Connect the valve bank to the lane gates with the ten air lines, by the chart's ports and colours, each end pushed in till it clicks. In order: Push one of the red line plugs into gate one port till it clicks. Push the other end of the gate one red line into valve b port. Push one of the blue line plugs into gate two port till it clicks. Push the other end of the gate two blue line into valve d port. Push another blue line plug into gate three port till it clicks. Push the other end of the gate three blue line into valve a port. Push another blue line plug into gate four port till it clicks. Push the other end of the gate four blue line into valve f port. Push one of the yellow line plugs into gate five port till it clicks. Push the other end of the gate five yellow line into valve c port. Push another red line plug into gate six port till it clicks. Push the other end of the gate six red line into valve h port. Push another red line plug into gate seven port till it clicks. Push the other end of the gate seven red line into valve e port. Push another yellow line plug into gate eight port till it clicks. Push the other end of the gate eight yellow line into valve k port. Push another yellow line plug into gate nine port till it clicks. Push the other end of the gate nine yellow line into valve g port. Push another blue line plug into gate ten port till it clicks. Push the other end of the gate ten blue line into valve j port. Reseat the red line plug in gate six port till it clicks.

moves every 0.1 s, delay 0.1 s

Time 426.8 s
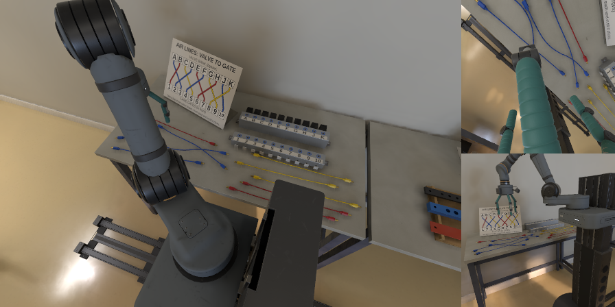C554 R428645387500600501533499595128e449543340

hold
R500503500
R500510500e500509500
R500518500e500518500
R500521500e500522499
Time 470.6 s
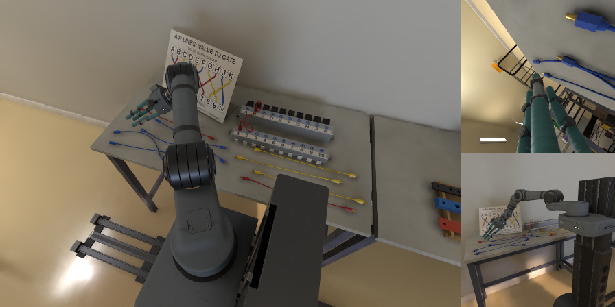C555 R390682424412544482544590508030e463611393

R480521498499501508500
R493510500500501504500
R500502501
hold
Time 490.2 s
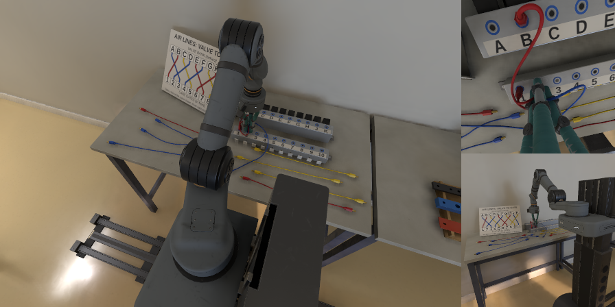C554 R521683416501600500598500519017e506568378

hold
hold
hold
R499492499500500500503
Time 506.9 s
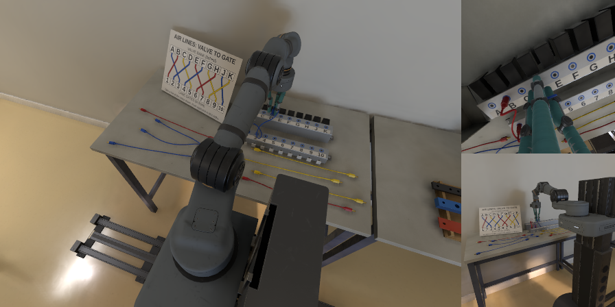C554 R549676437501600500600499493022e523591385

hold
hold
hold
hold
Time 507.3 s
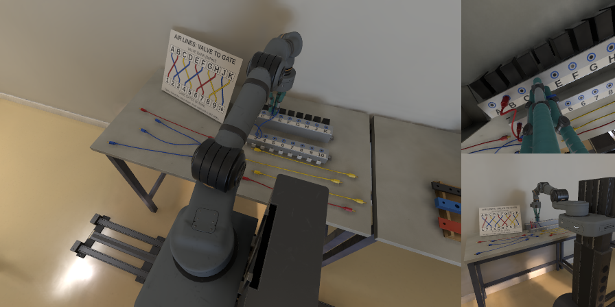C555 R550676437499600500600501493012e524592385

hold
R499500500
R499503500
R499507500
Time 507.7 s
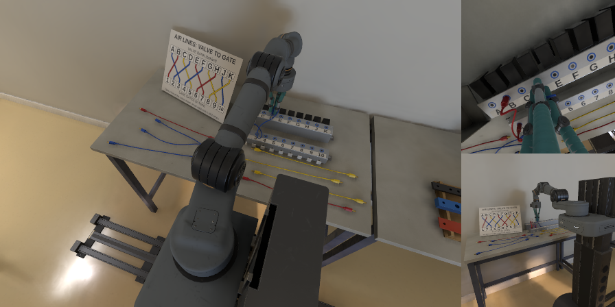C554 R550676437500600500600500493012e524592385

R500511500500500500500
R500513500
R500514500
R500512500
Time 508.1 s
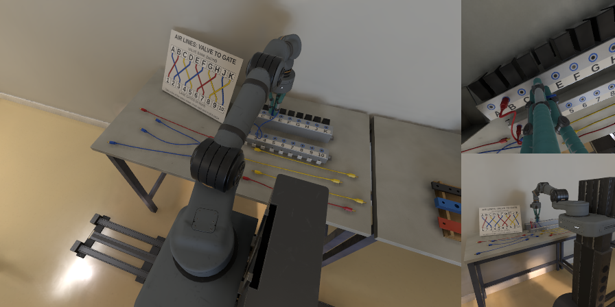C554 R550677437500600501600500493012e524592386

R500512500
R500511500
R500507500
R500503500
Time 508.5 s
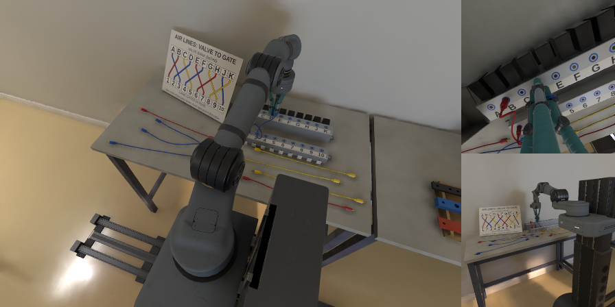C554 R550677437500600501600500493012e524592386

R500501500
R500499500
hold
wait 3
R500498500
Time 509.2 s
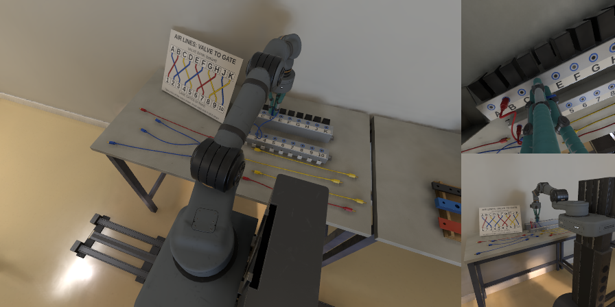C555 R549677436500600500600500493012e523592385

hold
hold
R500498499500500500515
hold
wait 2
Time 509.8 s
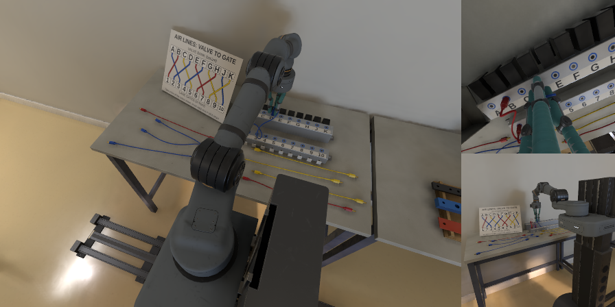C554 R550677437500600500600500493026e524592385

hold
hold
R500490499500500500503
R499473498
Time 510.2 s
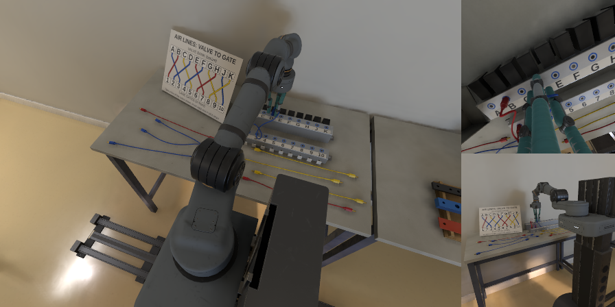C555 R549675436500600500600500493027e523591385

R493462495500500502500
R482460492501500505500
R467467489501501509500
R454479488501501513500
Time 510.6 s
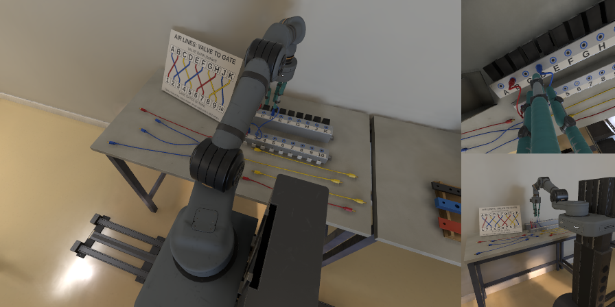C554 R542659433493600502599507493030e520578380

R447489487500501514500
R445495487500501514500
R444498487501501513500
R444500487501500512500
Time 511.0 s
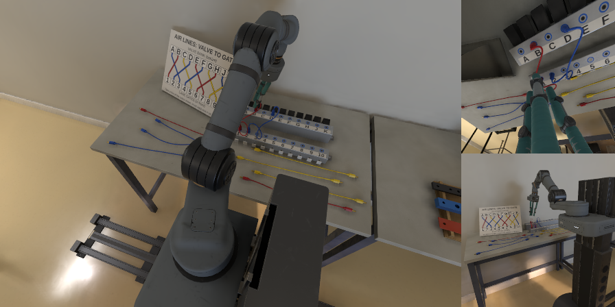C555 R518656428473596504596527492030e512567375

R445501488500500511500
R445503488500501510500
R445504488500501510500
R446504488500500509500
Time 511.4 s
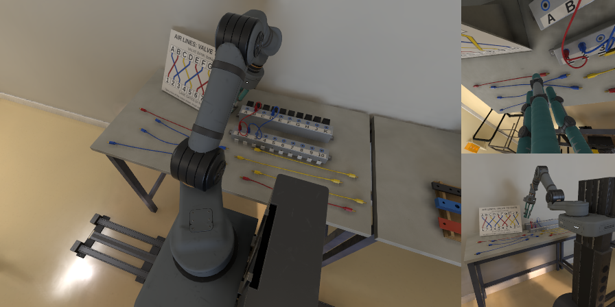C555 R494657422459591506590542491030e502562372

R446505488501500509500
R446506489501501509500
R447507488500501509500
R447507488501500509500
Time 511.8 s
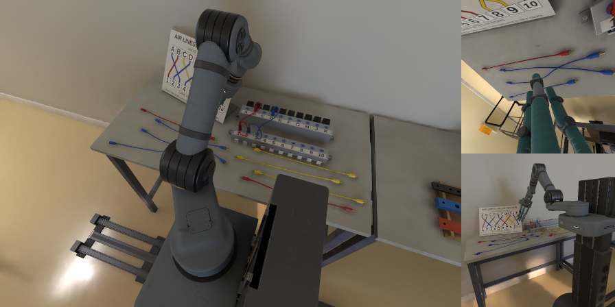C554 R470660417447585507584553491030e492560370

R447507489501500509500
R447508489501500509500
R447510489501501509500
R447510489501501509500
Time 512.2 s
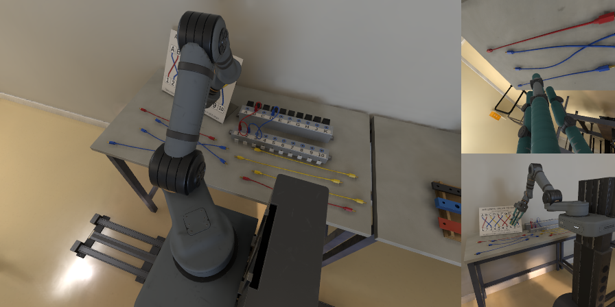C555 R446664413436576509576565492030e483562371

R448510489501501508500
R448512489501501509500
R448513489501501510500
R449513490501500510500
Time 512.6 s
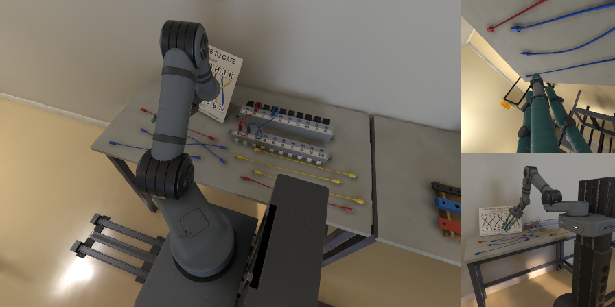C554 R422669408426567511566575492030e472568373

R449515490501501510500
R449516490502501511500
R450518491502501512500
R451521492502501514500
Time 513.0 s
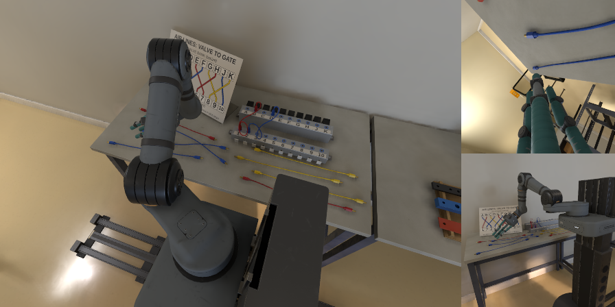C554 R400677404416553512553585493030e460581377

R457524493502502513500
R466527495502502512500
R478521497501501508500
R491510499501501504500
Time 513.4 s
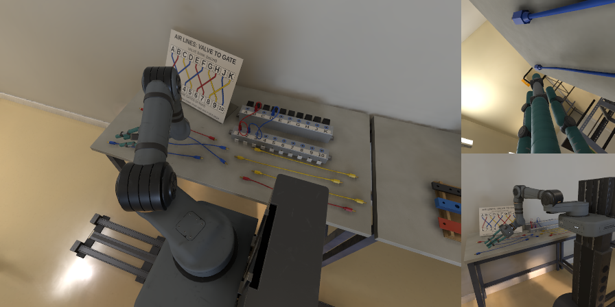C555 R385687401409538514538592494030e452601380

hold
R501499500500500500500
hold
hold
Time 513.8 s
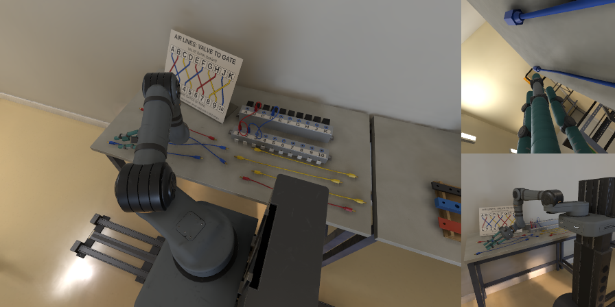C554 R384688401408537515537593494030e452602380

R484503506500502500500
R469507511500503499500
R467511510500502499500
R477512508500502499496
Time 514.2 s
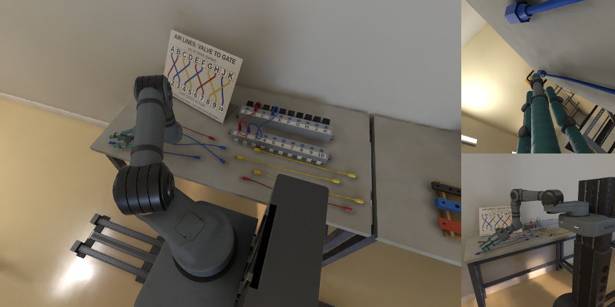C554 R374690405409538517537592493030e444606378

R490510505
R498508500
R500505500
hold
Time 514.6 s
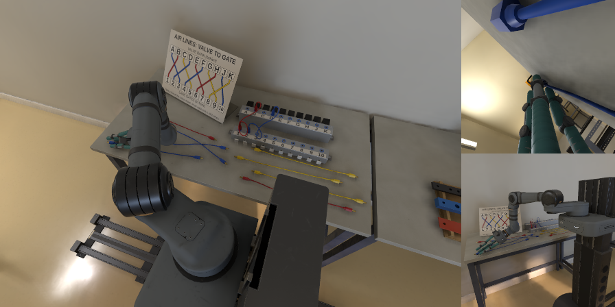C554 R371693406409538518537592493026e441609378

hold
R499502500499500500495
R499503500
R499503499500500499500
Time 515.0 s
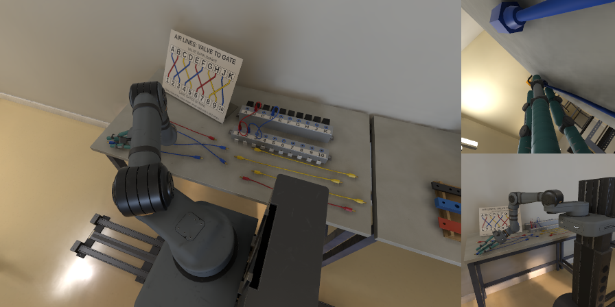C554 R371694406409538518537593492021e441609378

hold
hold
hold
R499502498500499500479
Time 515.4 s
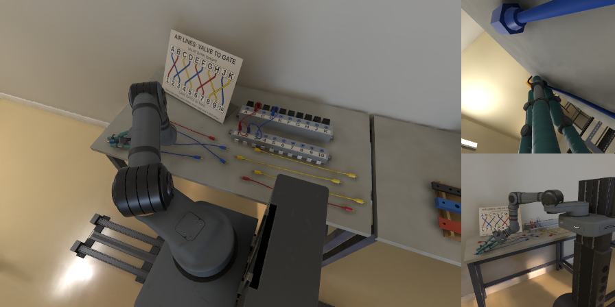C554 R371694406410538519538592493021e440609378

hold
hold
hold
hold
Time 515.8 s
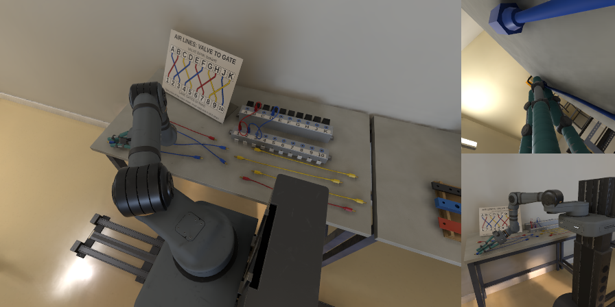C554 R371694406409538518537592493018e441609378

hold
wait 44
R500498499
R500492499
R499485500
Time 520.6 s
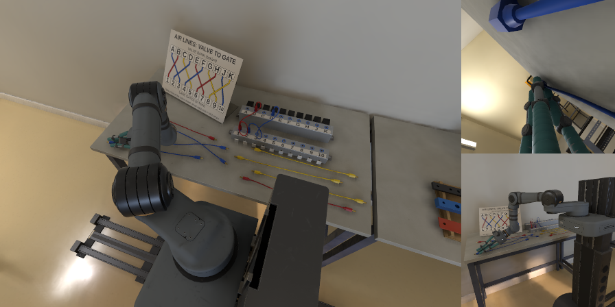C555 R372692406409538518538592493018e441607378

R499478500
R500481500
R500491501
R500498501
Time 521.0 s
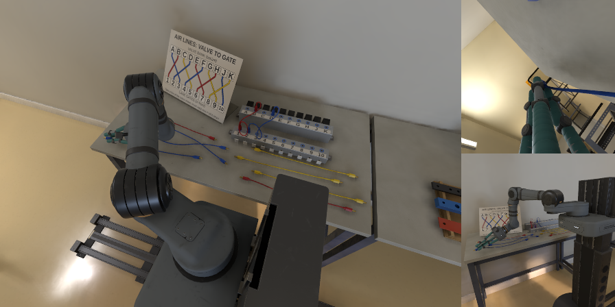C554 R371685406410539518538592493018e440601377

hold
hold
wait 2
R500501500
hold
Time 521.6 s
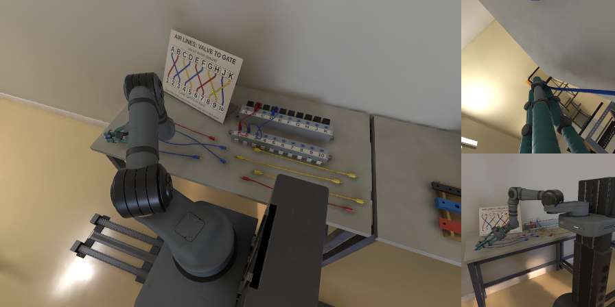C555 R371685406409538518538592493018e441601377

hold
hold
hold
R507486501500499494500
R516472502501497488500
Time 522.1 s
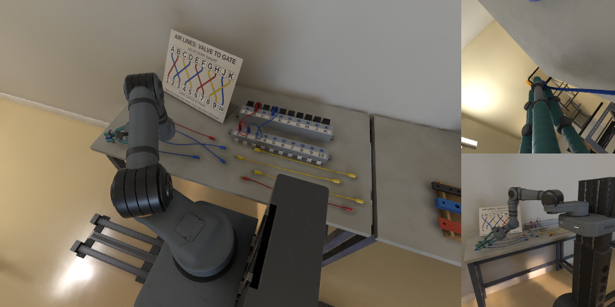C555 R373683406411541518541591493018e441597376

R526470501501494484500
R533475501501493482500
R541479502501494482500
R548481502501494483500
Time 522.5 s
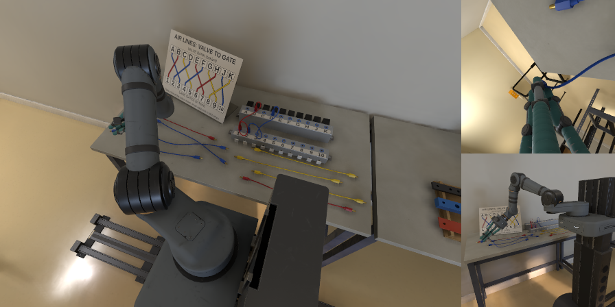C555 R387672407423562512563578499018e447574370

R553483502501494483500
R554486503501495484500
R554489503501495485500
R554490502500495486500
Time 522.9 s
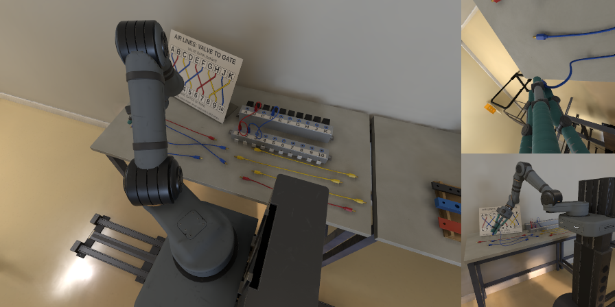C554 R410665408439578509579561506018e456561366

R556492502500495486500
R557493502501495486500
R557494502501496486500
R557496502500496486500
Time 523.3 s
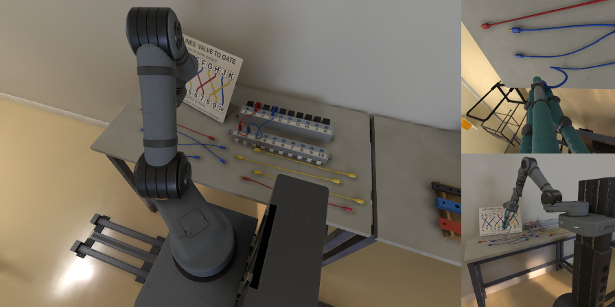C555 R434661408455589507589544512018e465554362

R556497502500496486500
R557497503501496486500
R557498502501496487500
R557499502501496487500
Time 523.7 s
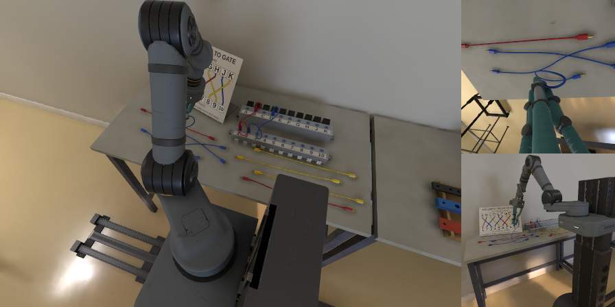C554 R459660409472596506595526518018e473552360

R557501503501496486500
R558502503501496485500
R558503502501496485500
R557503502501496485500
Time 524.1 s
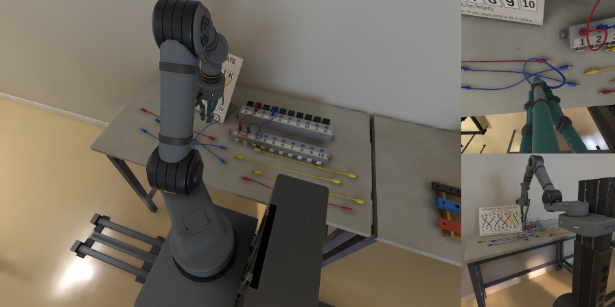C555 R484661410492599507597507524018e479551360

R557505502501495484500
R557508502501495483500
R555510502502495482500
R553512502502495481500
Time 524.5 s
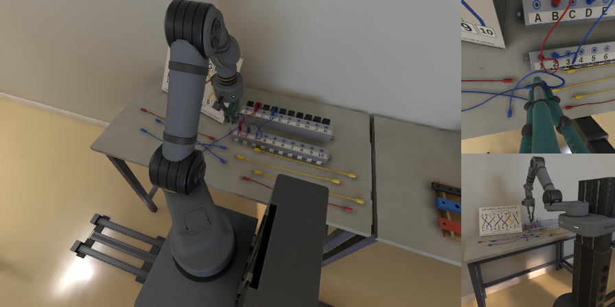C555 R508664411514599509594484531018e483553362

R548516501502495481500
R541519501502495483500
R527520501501497489500
R515519501
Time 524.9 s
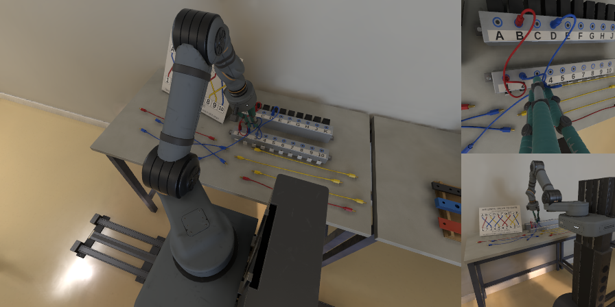C554 R525672411534593512586464536018e485560366

R507512501500499498500
hold
hold
R500500500
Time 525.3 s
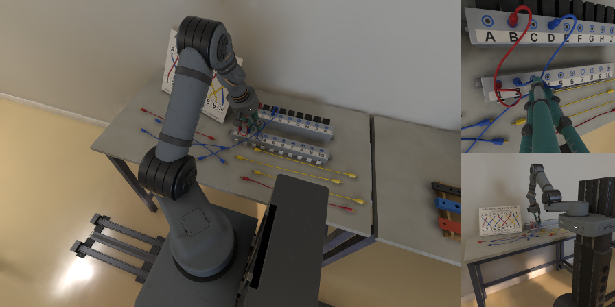C554 R527675411536593512585462537018e485562367

hold
hold
R495504501
R491508501
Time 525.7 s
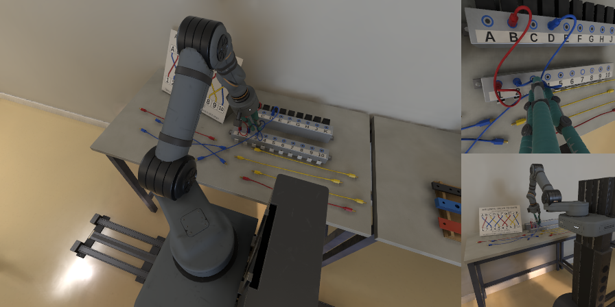C554 R526676412535593512585463537018e485563367

R493511501
R498511501
R504507500
R508502500
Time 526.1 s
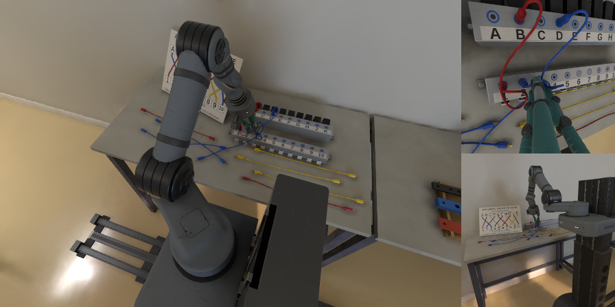C555 R525680412536593512585462537018e485566369

R506500500
R502501500
R500503500
R500505500
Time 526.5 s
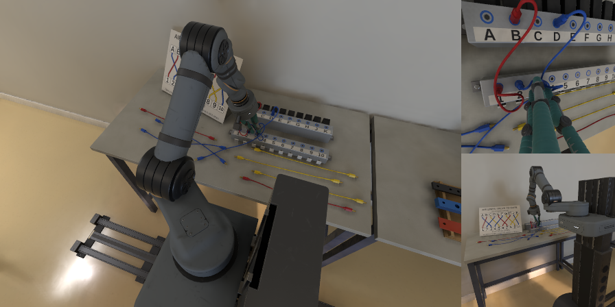C554 R527680412536593512585462537018e486566369

R501506500
R501507500
R500506500
hold
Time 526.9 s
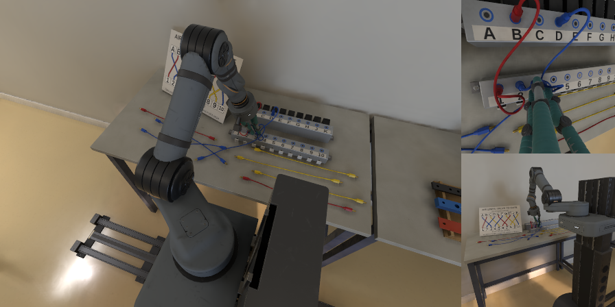C554 R527682412536592513585462537018e486568370

R500503500500500500500
hold
hold
hold
